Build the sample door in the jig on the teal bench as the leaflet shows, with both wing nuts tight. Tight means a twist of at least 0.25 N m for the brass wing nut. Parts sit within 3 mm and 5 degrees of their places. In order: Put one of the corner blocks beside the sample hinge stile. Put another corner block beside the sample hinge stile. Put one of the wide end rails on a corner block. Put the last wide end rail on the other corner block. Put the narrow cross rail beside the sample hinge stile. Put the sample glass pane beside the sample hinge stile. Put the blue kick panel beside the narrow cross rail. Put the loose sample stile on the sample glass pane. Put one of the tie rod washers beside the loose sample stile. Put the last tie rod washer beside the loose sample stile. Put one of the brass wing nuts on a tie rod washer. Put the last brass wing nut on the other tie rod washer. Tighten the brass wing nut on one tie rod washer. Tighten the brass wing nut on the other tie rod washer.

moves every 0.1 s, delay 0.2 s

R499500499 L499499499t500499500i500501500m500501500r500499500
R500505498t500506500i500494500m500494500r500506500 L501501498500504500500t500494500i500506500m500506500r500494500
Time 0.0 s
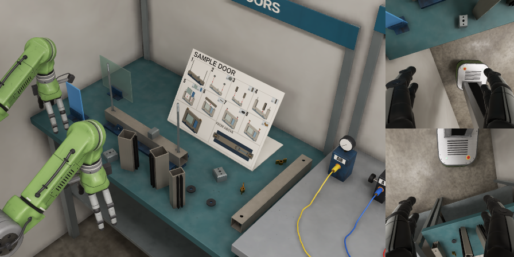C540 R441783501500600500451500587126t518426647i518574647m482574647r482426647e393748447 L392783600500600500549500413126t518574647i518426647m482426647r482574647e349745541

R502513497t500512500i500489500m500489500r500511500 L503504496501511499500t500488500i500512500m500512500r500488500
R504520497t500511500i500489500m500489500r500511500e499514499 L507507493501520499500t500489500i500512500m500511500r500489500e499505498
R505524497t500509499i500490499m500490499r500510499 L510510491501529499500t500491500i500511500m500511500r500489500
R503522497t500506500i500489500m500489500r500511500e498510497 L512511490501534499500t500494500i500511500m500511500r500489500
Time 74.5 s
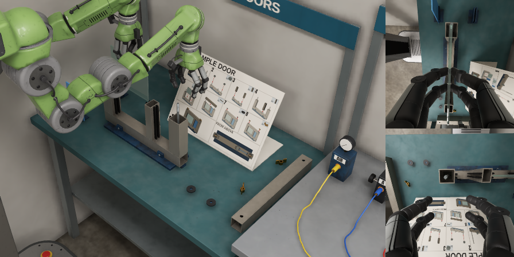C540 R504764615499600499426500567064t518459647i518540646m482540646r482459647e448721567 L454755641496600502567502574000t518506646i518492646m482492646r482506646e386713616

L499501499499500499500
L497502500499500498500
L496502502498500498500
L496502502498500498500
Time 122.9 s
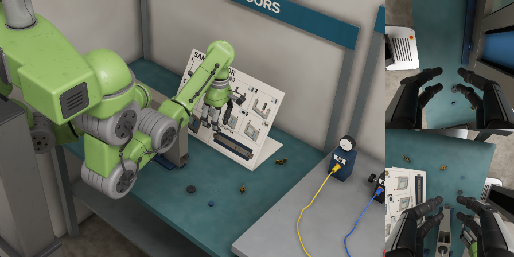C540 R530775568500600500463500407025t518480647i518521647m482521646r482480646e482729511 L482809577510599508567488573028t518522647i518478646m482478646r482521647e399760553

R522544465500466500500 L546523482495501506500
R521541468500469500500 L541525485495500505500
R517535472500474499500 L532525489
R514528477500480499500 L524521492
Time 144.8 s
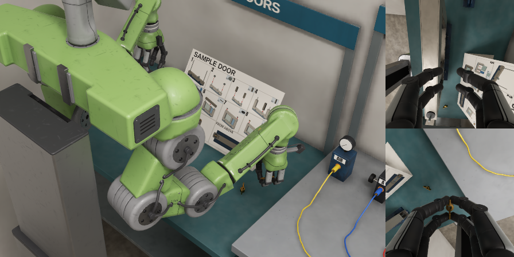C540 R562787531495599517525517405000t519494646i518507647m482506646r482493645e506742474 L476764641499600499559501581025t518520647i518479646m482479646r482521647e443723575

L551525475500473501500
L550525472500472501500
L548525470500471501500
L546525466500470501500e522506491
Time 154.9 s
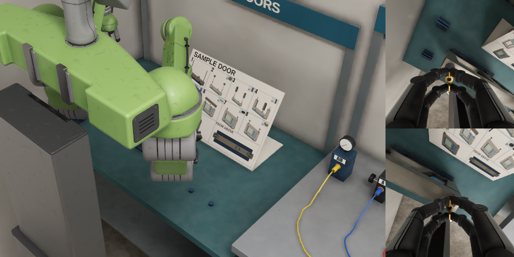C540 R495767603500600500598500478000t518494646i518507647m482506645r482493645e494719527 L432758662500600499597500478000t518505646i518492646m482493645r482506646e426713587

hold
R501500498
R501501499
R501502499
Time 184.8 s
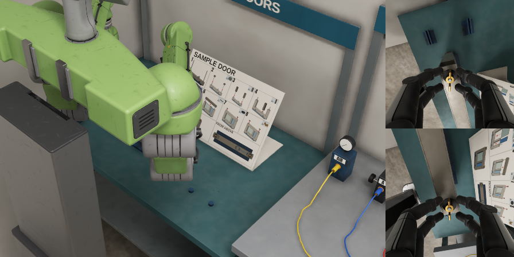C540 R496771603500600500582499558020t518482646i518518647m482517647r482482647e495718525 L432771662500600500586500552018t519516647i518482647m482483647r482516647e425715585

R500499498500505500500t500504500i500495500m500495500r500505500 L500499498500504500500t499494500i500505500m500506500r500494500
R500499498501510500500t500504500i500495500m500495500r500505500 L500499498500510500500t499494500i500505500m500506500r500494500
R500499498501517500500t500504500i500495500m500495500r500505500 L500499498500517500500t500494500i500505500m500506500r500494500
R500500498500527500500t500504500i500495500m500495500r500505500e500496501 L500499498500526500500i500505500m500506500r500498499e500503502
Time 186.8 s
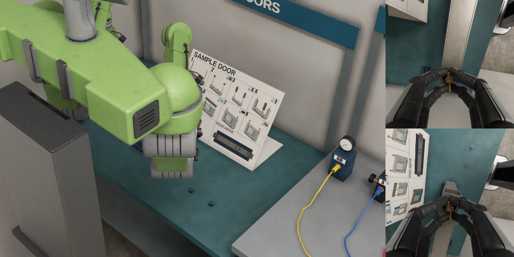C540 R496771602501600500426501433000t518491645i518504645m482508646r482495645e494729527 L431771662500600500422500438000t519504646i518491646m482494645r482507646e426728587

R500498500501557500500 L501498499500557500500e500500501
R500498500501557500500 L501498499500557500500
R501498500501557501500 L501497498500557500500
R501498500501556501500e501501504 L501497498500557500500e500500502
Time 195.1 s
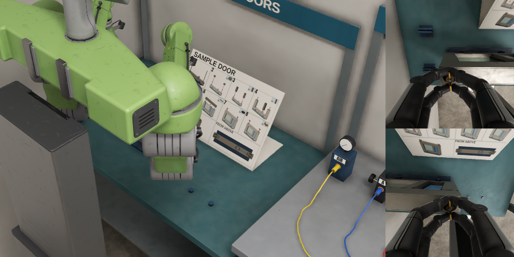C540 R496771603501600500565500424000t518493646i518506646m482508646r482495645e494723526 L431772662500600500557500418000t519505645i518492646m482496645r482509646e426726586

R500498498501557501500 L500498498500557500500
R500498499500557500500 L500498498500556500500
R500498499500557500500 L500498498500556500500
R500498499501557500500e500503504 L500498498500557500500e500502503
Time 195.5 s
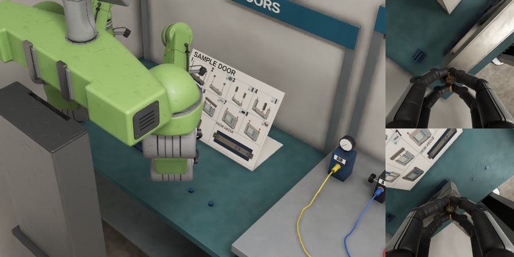C540 R496771602501600500478500402000t518493646i518506646m482508646r482495645e495727526 L431772662500600500470500405000t519505645i518492646m482496645r482509646e426729587

R500498499501557500500 L500498498500557500500
R500498499501557500500 L500498498500557500500e500497502
R500498499501556501500 L500498498500556500500
R500498499501557501500e501503503 L500498498500557500500e500498502
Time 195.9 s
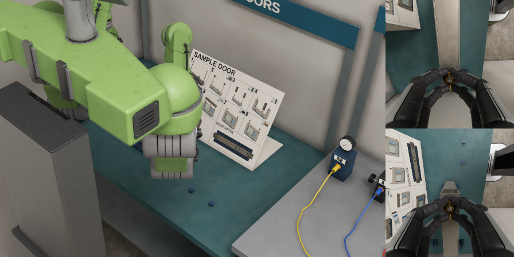C540 R496771602501600500414501449000t518493646i518506646m482508646r482495645e494729527 L432772662500600500410500457000t519505645i518492646m482496645r482509646e426730587

R500498499500557500500 L500498498500557500500
R500498499500556500500 L500498498500556500500e500498502
R500498500501557500500 L500498498500557500500
R500498499501557500500 L500498498500557500500e500496501
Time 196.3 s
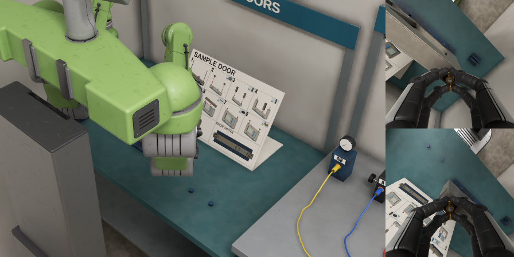C540 R496771602501600500404501528000t518493646i518506646m482508646r482495645e495731528 L432772662500600500407500535000t519505645i518492646m482496645r482509646e426731587

R500498499501557500500 L500498498500556500500
R501498499501557500500e500502502 L500498498500556500500e501499502
R501498499501557500500 L500498498500557501500
R501498499501557500500e500499502 L500498498500557500500e501499502
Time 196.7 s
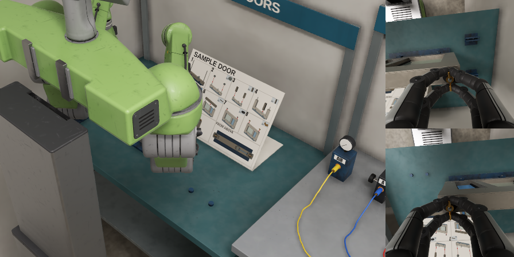C540 R496772602500600500446500584000t518493646i518506646m482507646r482494645e495734529 L432772662500600500452500588000t519505645i518492646m482496645r482509646e426730587

R501498499501557500500 L500498498500557500500
R501498499501556500500 L500498498501557500500
R501498499501556500500 L500498498501556500500
R501498499500555500500 L500498498500555500500
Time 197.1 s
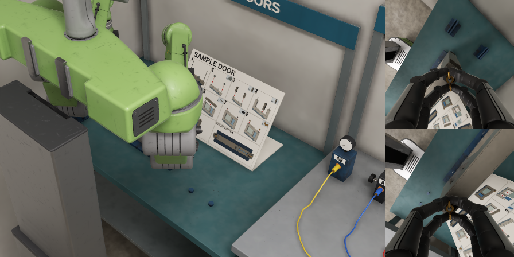C540 R495772602500600500534499594000t518493646i518506646m482507646r482494645e495735529 L432772662500600500541500591000t519505645i518492646m482496645r482509646e426732588

R501498499500547500500 L500498499500547500500
R501498499500536500500 L500498499500535500500
R501498498501520500500 L500498498501519500500
L500498498501507500500
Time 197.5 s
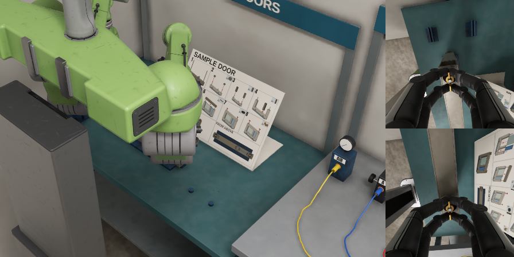C540 R496772603500600500582500557000t518493646i518506646m482507646r482494645e495736530 L431772662500600499586500551000t519505645i518492646m482496645r482509646e426734589

R501498498500501499500 L500498498500501500500
hold
hold
Rt500525485i500466477m500465477r500532478 Lt499479487i500534478m500532477r500466478
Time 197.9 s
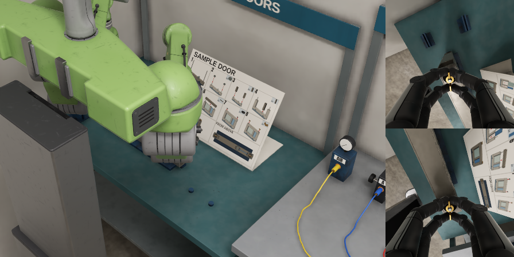C540 R496772603501600500588499547000t518493646i518506646m482507646r482494645e495737530 L431772662500600499591500541000t519505645i518492646m482496645r482509646e426734589

R501498498500499500500t500509496i500487494m500487494r500512494 Lt500492496i500513494m500512494r500487494
R501498498500497500500t500499500i500500501m500501500r500500501 L500498498500498500500t500501500i500499500m500500501r500500501
R501499498500495500500t500499500i500501500r500499500 L500498498500496500500t500501500m500499500r500501500
R500499498500491500500t500499499i500501499m500502499r500500499 L500498498501492500500t500501500i500499500m500499500r500501500
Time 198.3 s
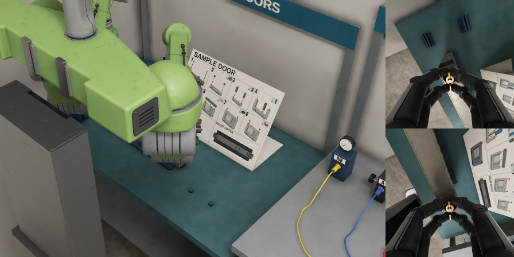C540 R496771603500600500588499548000t518491647i518507647m482508647r482492646e495736530 L431772662500600499591500542000t519506646i518491646m482495646r482510646e426734589

R500499498500484500500t500499499i500502499m500502500r500499499 L500499498501486500500t500501499i500498500m500499499r500502499
R500499498500473500500t500495499i500506499m500505500r500496499 L501499499500475500500t500505499i500495500m500494499r500505499
R501499498500462500500t500489500i500513499m500511500r500489499 L501499499500465500500t500512500i500489500m500485499r500511500
R500499498500452500500t500487500i500518499m500513500r500484499 L500498498500457500500t500517500i500487500m500481499r500513500
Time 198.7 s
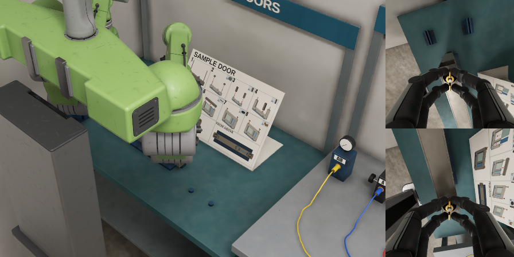C540 R496771603500600500569499572010t518487646i518513646m482512646r482487646e495736530 L431771662500600500576500565009t519512646i518487646m482488646r482514646e426733589

R501499498500446499500t500491501i500514500r500485500 L500498498500451500500t500512501m500484500r500509501
R500499497500443500500i500505501 L500498498500448500500t500504501m500494501
R500499497500443500500r500499501 L500499498500448500500m500501501
R500499498500443500500r500503501 L500499498500448500500t500499500
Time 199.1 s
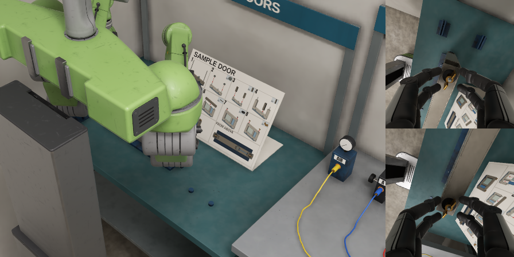C540 R496771603501600501509499600035t518476647i518527646m482523646r482472646e495734529 L431771662500600500525500597034t519526646i518476646m482472646r482524647e426730588

R500499498500443499500i500498500m500501500r500504500 L500499498500448500500
R500499498500443499500i500499500 L500498498500448500500
R500499498500443500500e499496500 L500499498500448500500e500494500
R500499498499443500500 L500499498500448500500
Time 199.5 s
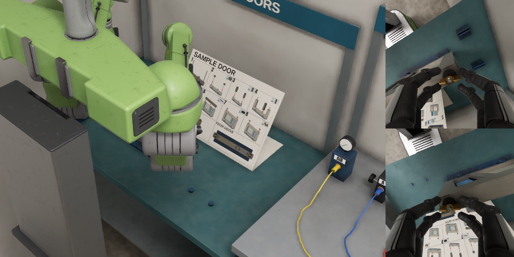C540 R496771602501600501426500567033t518476647i518525647m482524646r482475646e495732528 L431771662500600500444501583034t519525647i518475646m482475647r482524647e426726586

R500498499500443500500 L500499498500448501500
R500499498500443500500 L500498499500448500500
R500499498500445499500 L500498499500449500500
R500499498500453499500 L500498498500448500500
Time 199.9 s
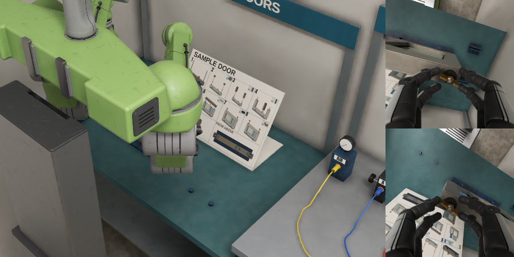C540 R496771603500600501400500502033t518476647i518525647m482524646r482475646e495730527 L431771662500600500405500531034t519525647i518475646m482475647r482524647e426723586

R500499498500464500500 L500499498500449500500
R500500498500480500500 L500499498500458500500
R500499498 L500499498500468500500
L501498498500482500500
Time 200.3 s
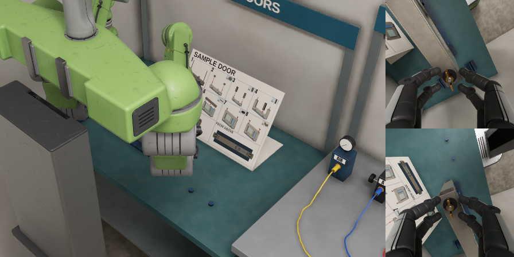C540 R496771603500600500413501450033t518476647i518525647m482524646r482475646e495728527 L431771662500600499409500458034t519525647i518475646m482475647r482524647e425718585

hold
L500498499501499500500
hold
hold
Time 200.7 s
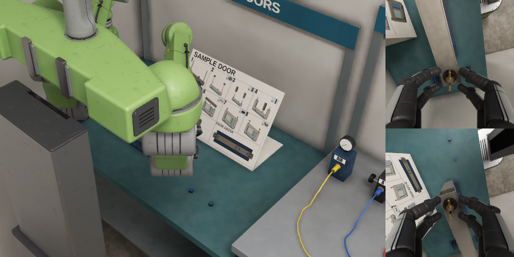C540 R496771602500600501413501451033t518476647i518525647m482524646r482475646e495728527 L432771662500600500415500448034t519525647i518475646m482475647r482524647e426717585

R500499498500498500500t500504500i500497500m500498500r500502500 L500499498500500500500t500497500i500502500m500503500r500497500
R500499498500497500500t500506500i500495500m500496500r500504500 L500499498500498500500t500495500i500504500m500505500r500495500
R500499498500497500500t500506500i500495500m500496500r500504500 Lm500505500r500495500
R500499498500497500500t500506500i500495500m500496500r500504500 L500499498500498500500t500495500i500504500m500505500r500495500
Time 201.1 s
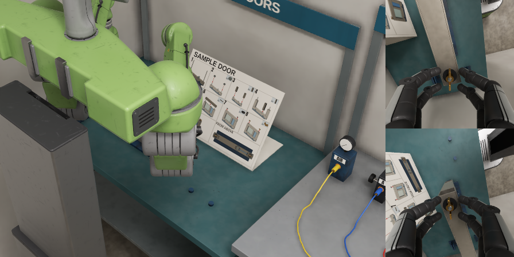C540 R496771602500600500414501448025t518480647i518522647m482522646r482477646e495728527 L431771662500600500415500447028t519521646i518478646m482479647r482521647e425717585

Rt500506500i500495500m500496500r500504500 Lt500495500i500504500m500505500r500495500
Rt500506500i500495500m500496500r500504500 Lt500495500i500504500m500505500r500495500
R500499499501502500500t500506500i500495500m500496500r500504500 L500499498500502500500t500495500i500504500m500505500r500495500
R500499499501504500500t500506500i500495500m500496500r500504500 L500499498500504500500t500495500i500504500m500505500r500495500
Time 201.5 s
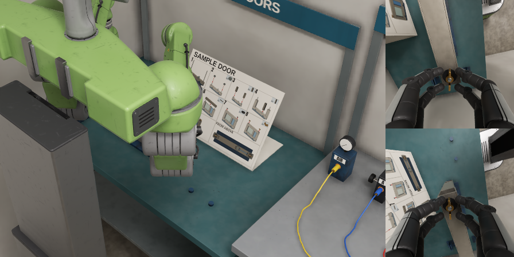C540 R496771602500600500416500446014t518487647i518517647m482518646r482481646e495728527 L431771662500600500416500446018t519516646i518481646m482484647r482516647e425717585

R500499498500509500500t500506500i500495500m500496500r500504500 L500499498500509500500t500495500i500504500m500505500r500495500
R500499498500515500500t500501499i500495500m500496500r500504500 L500499499500515500500t500495500i500504500m500505500r500494500
R500500498500524500500i500495500m500496500r500504500 L500499499500524500500t500495500i500504500m500505500r500494500
R500500498500532500500i500495500m500496500r500505500 L500498498501533500500t500495500i500504500m500505500r500499499
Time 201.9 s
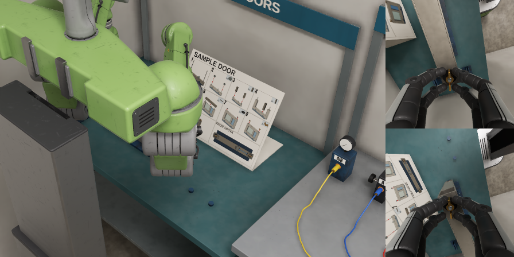C540 R496771603501600501408501461004t518490647i518510647m482513646r482487646e495728527 L431772662500600499408500460006t519509647i518487646m482490647r482511647e426718585

R500499498500541500500i500495500m500501500r500505500 L501499498501541500500t500496500i500504500m500505500r500499499
R500499498500547501500t501501500i500496500m500501500r500505500 L501499498500547500500t500495498i500508497m500508497r500489496
R500499498501550501500i500499500r500505500 L501499498500550500500t500484490i500526486m500524485r500470484
R500499498501550500500i500498499m500499500r500502500 L500499498500551500500t500473481i500539473m500537472r500456469
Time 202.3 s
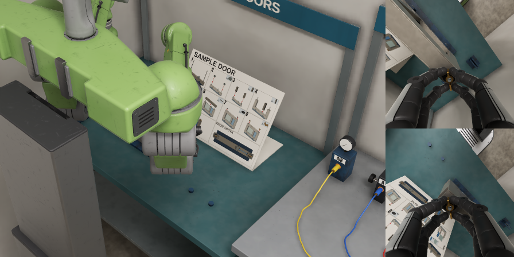C540 R496771603501600500401500512002t518489647i518506647m482513647r482491647e495731528 L431771662500600500401500511001t519505647i518488647m482494647r482512647e426721585

R500499498500551500500t500515493i500481490m500481491r500516491 L500499498500552500500t500470478i500542468m500540466r500454463
R500499498500551500500t500527484i500466476m500465479r500531478 L500498498500552500500t500471479i500541469m500540467r500455464
R500499497501551501500t500535476i500458464m500457468r500539467 L501498498500551500500r500455465
R500498498501551500500t500533477i500458465m500459470r500538469e501503501 L501498498500551500500t499472480e501512505
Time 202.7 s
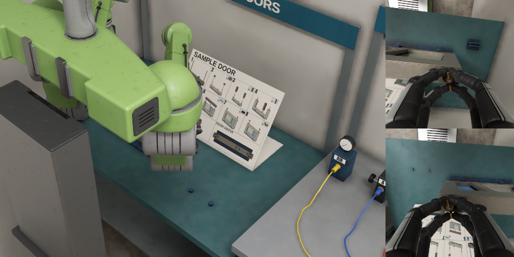C540 R496772603501600500441500581000t518490646i518504646m482510645r482496645e495733529 L431772662500600499441500581000t519503645i518490645m482496645r482509646e426724586

R499498498501551500500 L501498498500552500500
R499498498500550500500t500532479i500459466m500460471 L500498498500551500500
R499498498500551501500r500537470e500498502 L500498498500551500500
R499498499501550501500 L500498498500550500500
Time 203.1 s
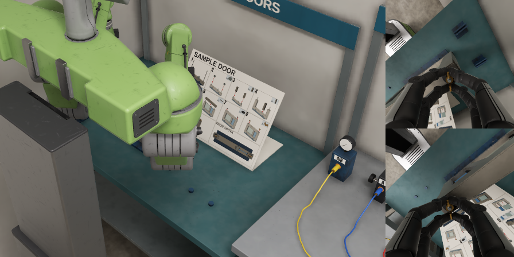C540 R496772602501600500500500600000t518491646i518504646m482510645r482497644e495735529 L431772662500600499501501600000t519503645i518490645m482496645r482509646e426729587

R499498499501542500500 L500498498500543500500
R499497499501532500500 L500498497500533500500
R499497499500519500500 L500498498500519500500m500538468r500454464
hold
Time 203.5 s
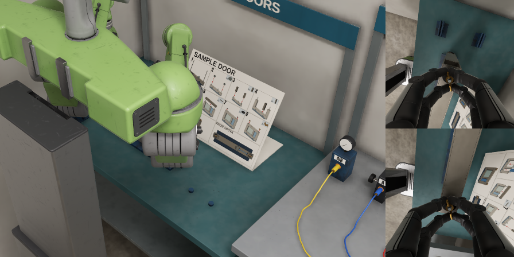C540 R496772602500600500556499583000t518490646i518503645m482510645r482497644e495736529 L432772662500600500557500582000t519503645i518490645m482496645r482509647e426731588

Rt501534478i500461468m500459470r500536472
hold
R500499498500500500500
hold
hold
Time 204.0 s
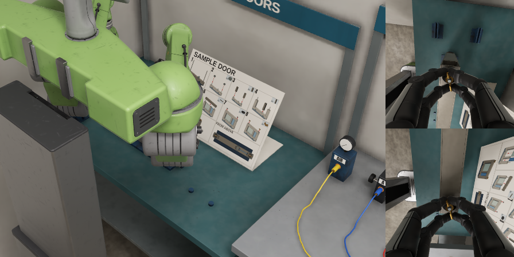C540 R496772602500600500561500580000t518489646i518502645m482511645r482497644e495736529 L432772662500600500561500579000t519502645i518489646m482496645r482510647e426731588

hold
R500499498500500500500
hold
Lt500474481m500538469r500454463
hold
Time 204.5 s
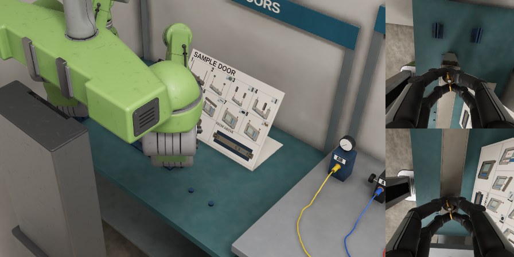C540 R496772602500600500560500580000t518490646i518503645m482511645r482497644e495735529 L432772662500600500561500579000t519502645i518489646m482496645r482510647e426731588

Rt501532479i500462470m500460472r500534474 Lt500475483i500541471m500537472r500455466
R500498498t500517492i500479488m500478489r500518490 Lt500487493i500522489m500520489r500475487
R500498499500501500500t499500500i500499500m500499500r500501500 L500498498500501500500t499500500i500501500m500501500r500499500
R500498499t500499500i500501500m500501500r500499500 L500498498t500501500i500499500m500499500r500501500
Rt500499500i500502500m500501500r500499500 Lt500501500i500499500m500499500r500501500
R500493498t501499499i500502499m500501499r500499499 L500493498t500501499i500499499m500498499r500500499
R500483498t500498499i500503499m500502499r500498499 L500483498t500503499i500498499m500497499r500501499
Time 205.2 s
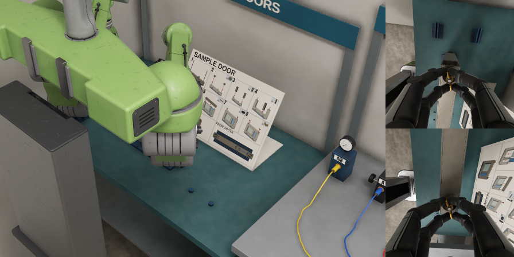C540 R496772602500600500560500580002t517486647i518505646m482513646r482495645e495735530 L431772662500600499561500579003t519505646i518487646m482494646r482513648e426731588

R500471498t501492499i500514500m500509500r500486500 L500471498t500512500i500491500m500489500r500507499
R500463498t501485499i500520501m500515501r500479501 L500463498t500517501i500485500m500484501r500514499
R500462497t501488500i500519501r500481502 L500461498t500518502i500484501m500482502r500514500
R500465497t500494501m500507501 L500464498i500491501m500487501
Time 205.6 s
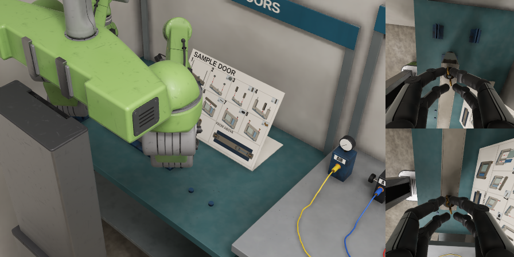C540 R496762603500600500560500580022t518478646i518516646m482521646r482484645e495727530 L431762662500600500562500579022t519516645i518479646m482485646r482519647e426724589

R500472498m500502500 L500472498i500498500r500504500
R500480499 L500480499i500502500
R500488499 L501489499t500501500
L500494499
